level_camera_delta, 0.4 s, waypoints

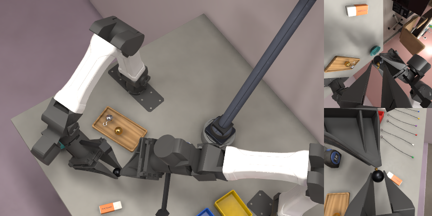R -15 1197 414, 63 66 -40, -46 -10 -88, 24. L 12 1178 404, -75 59 29, -65 -73 -20, 26. Camera 2140, 8 89 45, 100 -9 0

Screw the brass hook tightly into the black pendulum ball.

R500500500500500500490 L500499500577440470500
